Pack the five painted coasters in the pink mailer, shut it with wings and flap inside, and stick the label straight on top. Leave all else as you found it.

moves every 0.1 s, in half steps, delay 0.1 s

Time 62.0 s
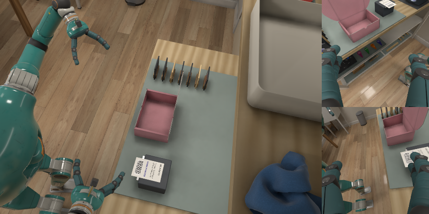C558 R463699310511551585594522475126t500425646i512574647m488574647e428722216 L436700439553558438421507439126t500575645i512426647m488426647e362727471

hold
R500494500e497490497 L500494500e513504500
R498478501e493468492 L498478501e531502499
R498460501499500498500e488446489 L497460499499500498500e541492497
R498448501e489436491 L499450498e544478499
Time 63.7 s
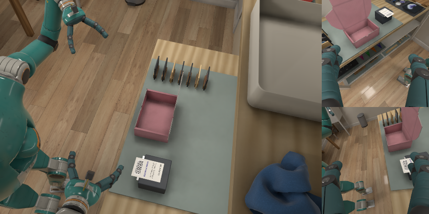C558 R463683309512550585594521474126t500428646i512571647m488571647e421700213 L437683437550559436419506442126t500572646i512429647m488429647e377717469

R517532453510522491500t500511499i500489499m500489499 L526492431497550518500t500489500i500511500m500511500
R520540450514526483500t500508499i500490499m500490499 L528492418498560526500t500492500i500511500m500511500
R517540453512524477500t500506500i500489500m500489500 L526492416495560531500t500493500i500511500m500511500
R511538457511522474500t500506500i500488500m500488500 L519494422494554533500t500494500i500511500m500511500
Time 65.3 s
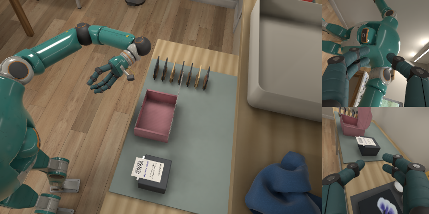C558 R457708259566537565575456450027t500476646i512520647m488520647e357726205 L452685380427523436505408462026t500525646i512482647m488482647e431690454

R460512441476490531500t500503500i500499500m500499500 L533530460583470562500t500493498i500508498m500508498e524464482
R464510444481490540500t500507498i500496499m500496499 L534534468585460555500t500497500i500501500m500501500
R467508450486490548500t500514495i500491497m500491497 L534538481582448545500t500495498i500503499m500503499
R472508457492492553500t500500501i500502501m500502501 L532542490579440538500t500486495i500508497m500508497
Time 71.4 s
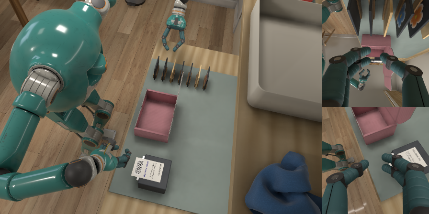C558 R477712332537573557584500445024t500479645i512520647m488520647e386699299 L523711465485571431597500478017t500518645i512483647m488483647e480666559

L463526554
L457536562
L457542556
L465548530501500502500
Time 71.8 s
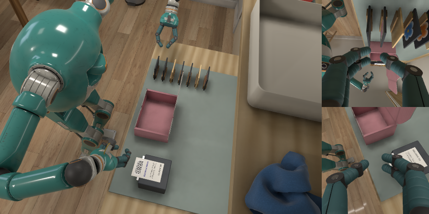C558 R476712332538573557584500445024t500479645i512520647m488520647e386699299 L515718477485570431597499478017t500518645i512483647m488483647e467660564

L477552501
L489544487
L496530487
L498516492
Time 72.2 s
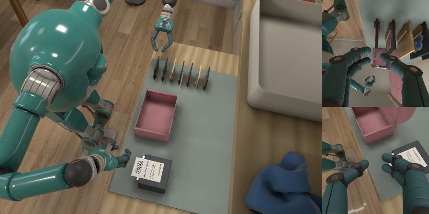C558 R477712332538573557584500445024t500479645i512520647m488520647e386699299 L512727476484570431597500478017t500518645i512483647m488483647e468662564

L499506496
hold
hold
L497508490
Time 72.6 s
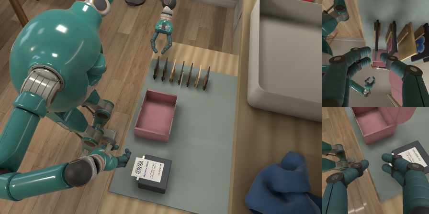C558 R476712332538573557584500445024t500479645i512520647m488520647e386699299 L511728475484571431598500478017t500518645i512483647m488483647e469662564

L496518480
L493528473
L495530470
L495528472
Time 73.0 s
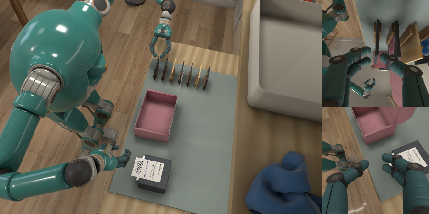C558 R477712332538573557584500445024t500479645i512520647m488520647e386699299 L510733470484571431597500478017t500518645i512483647m488483647e473666563

L495522477t500497500i500505500m500505500
L496512487t500496500
Lt500496501i500506500m500506500
L500500500t500496501i500506500m500506500
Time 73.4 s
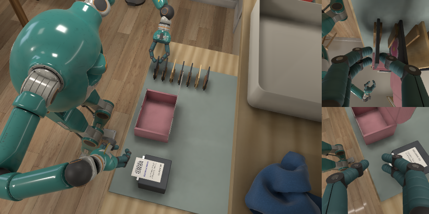C558 R476712332538573557584500445024t500479645i512520647m488520647e386699299 L510736467484571431597500478008t500514646i512489647m488489647e475668562

Lt500495500i500506500m500506500
Lt500494500i500506500m500506500
Lt500497499i500502499m500502499
Lt500494496i500504497m500504497
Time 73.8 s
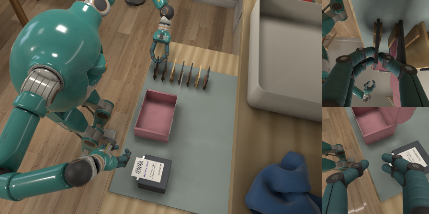C558 R476712332538573557584500445024t500479645i512520647m488520647e386699299 L510736467484571431598500478003t500512647i512492648m488492648e475668562

Lt500490495i500507496m500507496
L499498498t500490495m500508496
L499496498
L502482499
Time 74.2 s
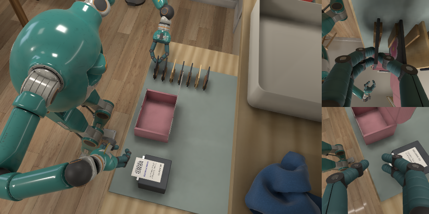C558 R476712332538573557584500445024t500479645i512520647m488520647e386699299 L510736467484571431598500478002t500511645i512492646m488492646e475668562

L502466499
L500440500
L500420500
L501410496499502498500
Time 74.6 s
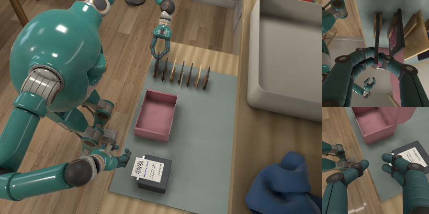C558 R476712332538573557584500445024t500479645i512520647m488520647e386699299 L510721467484571431598500478001t500511645i512492646m488492646e472664563

L501414483500504494500
L501436451498514482500
L499460418496524468500
L500480393497530457500e580526460
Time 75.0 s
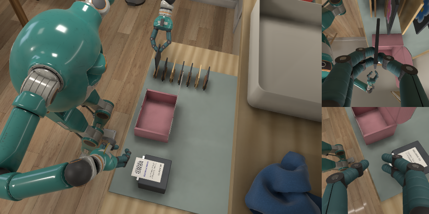C558 R476712332538573557584500445024t500479645i512520647m488520647e386699299 L510710457487572432594487469001t500511645i512492646m488492646e477664560

L499490379498534453500e597528442
L496498375497536451500e600528424
L493506378497534451500
L492512383495534451500
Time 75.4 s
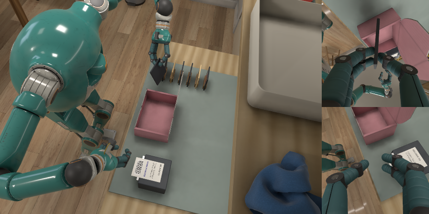C558 R477712332537573557584500445024t500479645i512520647m488520647e386699299 L509709432497574433573455448001t500511645i512492646m488492646e498670544

L491518385495534451500
L492524387498532453500
L490526390498532453500e556520392
L490524396496530455500e543518396
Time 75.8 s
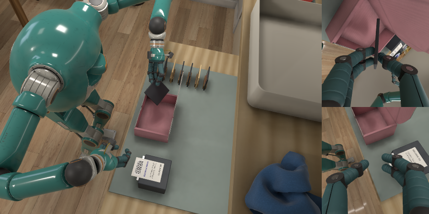C558 R477712332537573557584500445024t500479645i512520647m488520647e386699299 L507714407505572430538434435001t500511645i512492646m488492646e512675522

L492522408496526461500e530518411
L495518432497520470500
L497514457500514479500
L500508479
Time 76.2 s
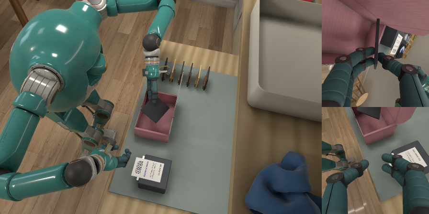C558 R477712332537573557584500445024t500479645i512520647m488520647e386699299 L506717391510569428511427432001t500511645i512492646m488492646e517678506

L500502494
hold
hold
hold
L503516495
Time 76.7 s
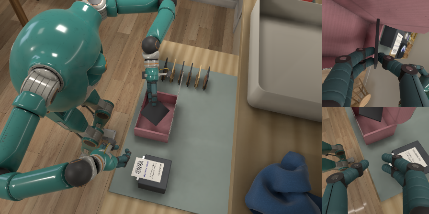C558 R476712332538573557584500445024t500479645i512520647m488520647e386699299 L506717390510569428510427432001t500511645i512492646m488492646e517679505

L503534491
L505556484
L508568479e502544480
L507566481499500498500e501540483
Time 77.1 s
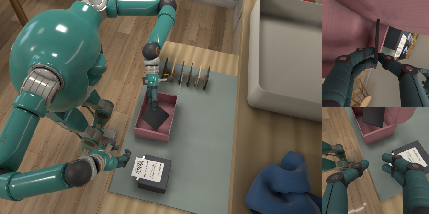C558 R477712332538573557584500445024t500479645i512520647m488520647e386699299 L507728387510569428511427432001t500511645i512492646m488492646e518686502

L503552489
L499538498504500501500
L500528506511500503500t500493497i500506498m500505498
L501518508515500501500t500498499i500502499m500502499
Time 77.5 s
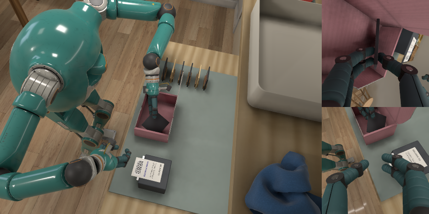C558 R476712332538573557584500445024t500479645i512520647m488520647e386699299 L508738386510572431511431429002t500510645i512492647m488492646e518690499

L501514508520500502500t500501500i500499500m500499500
L501516508527500504500t500502500i500498500m500498500
L501520508531500505500t500504500i500497500m500497500
L499524509533500504500t500504500i500496499m500496499
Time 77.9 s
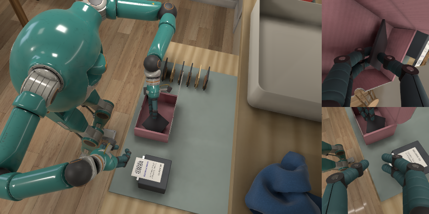C558 R477712332538573557584500445024t500479645i512520647m488520647e386699299 L508741388508583444512444418007t500513645i512489647m488489647e518686493

L499528509531500505500t500512500i500488499m500488499
L499526511527500504500t500510500i500490500m500490500
L499522511520500502500t500506500i500493500
L498516513513498500500t500501500
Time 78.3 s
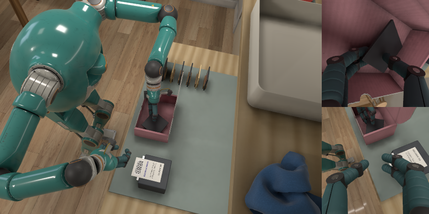C558 R477712332538573557584500445024t500479645i512520647m488520647e386699299 L507747391505592461513461409027t500523645i512479647m488479646e518683486

L497502516507498502500e500486500
L500464513503500501500
L502428506
L502410506501498502500
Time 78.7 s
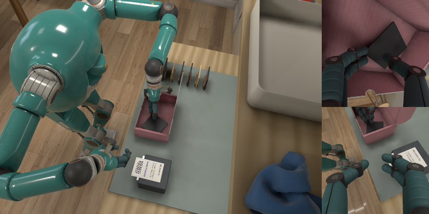C558 R477712332538573557584500445024t500479645i512520647m488520647e386699299 L507740393505593464514464408028t500523645i512478646m488478646e518678487

L504412518500492506500t500496500i500504500m500504500
L510430551495480516500t500495500m500505500
L520450588490466528500i500505500
L527464611487458538500t500497499i500502499
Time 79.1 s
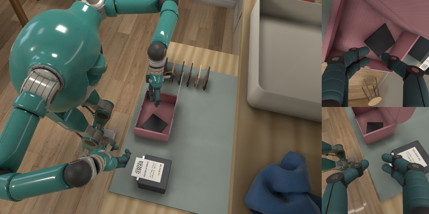C558 R476712332538573557584500445024t500479645i512520647m488520647e386699299 L509725404500592461531463412020t500519645i512482646m488482646e517672501

L528468621485454540500t500499500i500502500e462502653
L527474624485452540500t500497499m500502499e446498647
L527478624485454540500t500494498i500504499m500505498e431496639
L526488622487456540500t500499500i500501500m500501500
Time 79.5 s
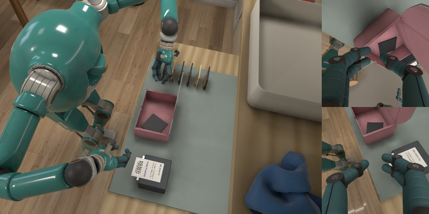C558 R476712332538573557584500445024t500479645i512520647m488520647e386699299 L515719430489585449568470434014t500516644i512484646m488485646e506672533

L524502621489458537500t500502501i500499500m500499501
L522518617488460535500i500498501
L520530615489462533500
L517536608491464530500
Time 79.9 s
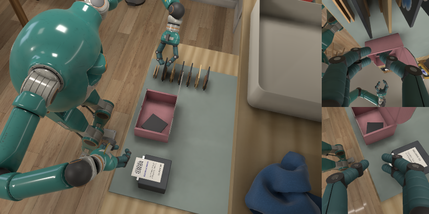C558 R476712332538573557584500445024t500479645i512520647m488520647e386699299 L519721455484577438591486460016t500517645i512484646m488484646e488671554

L516538596491468526500
L513530574493478519500
L507520548496486514500
L503510522
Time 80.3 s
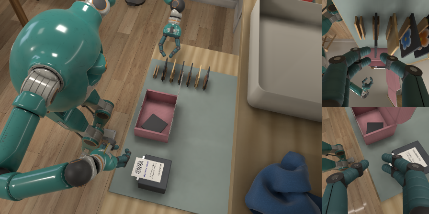C558 R476712332538573557584500445024t500479645i512520647m488520647e386699299 L522727471484571431597499477016t500517645i512483647m488484646e478669561

L502502506501498502500
L500500500
hold
L499502498
L498510492
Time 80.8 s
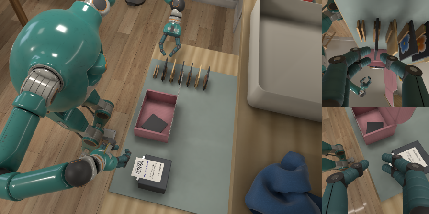C558 R476712332538573557584500445024t500479645i512520647m488520647e386699299 L522728472484571431598500478016t500517645i512483647m488484646e478668561

L497520484
L495526478
L494528475
L494528475
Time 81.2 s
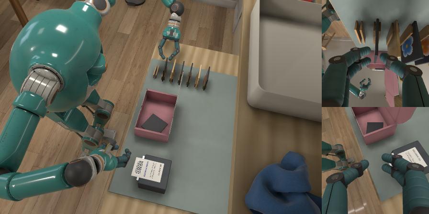C558 R477712332538573557584500445024t500479645i512520647m488520647e386699299 L521733467484571431598500478016t500517645i512483647m488484646e480671560

L496524480t500497500i500504500m500504500
L496512489t500496500i500505500m500505500
Lt500496500i500505500m500505500
Lt500496500i500505500m500505500
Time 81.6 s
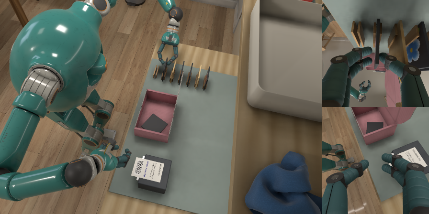C558 R477712332538573557584500445024t500479645i512520647m488520647e386699299 L520736465484571431598500478009t500514645i512487647m488488647e482673559

Lt500496500i500505500m500505500
Lt500496500i500505500m500505500
Lt500501500i500506500m500501500
Lt500498499i500502499m500502499
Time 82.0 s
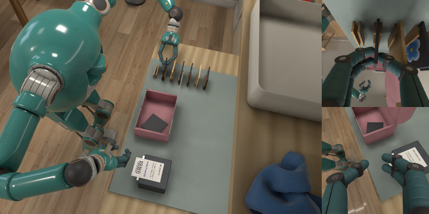C558 R476712332538573557584500445024t500479645i512520647m488520647e386699299 L520736465484571431598500478004t500512646i512492647m488491647e482673559

Lt500493497i500504498m500505498
Lt500489496i500505497m500507497
Lt500490496i500506497
Lt500490496i500507497m500508497
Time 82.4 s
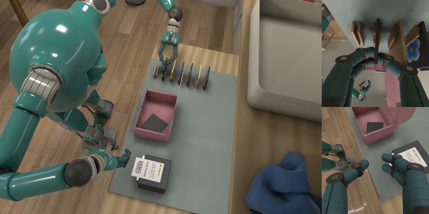C558 R476712332538573557584500445024t500479645i512520647m488520647e386699299 L520736465484571431598500478002t500511645i512492647m488492647e482673559

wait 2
L501496497
L501484497
L500466500
L501440502
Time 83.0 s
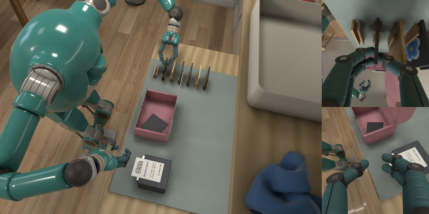C558 R477712332538573557584500445024t500479645i512520647m488520647e386699299 L521734464484571431598500478001t500511645i512492647m488492647e482672559

L502420499
L501412496499502498500
L496416487498504494500
L489434457498512482500e511482488
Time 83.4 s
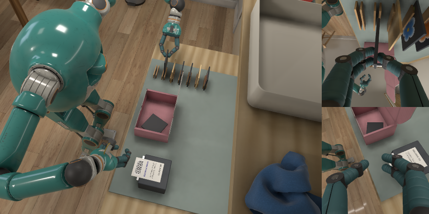C558 R476712332538573557584500445024t500479645i512520647m488520647e386699299 L520717464485571431597499477001t500510645i512492647m488492647e479667559

L478458425499522469500
L472478398497530459500
L468492386496534453500
L469498384497536451500
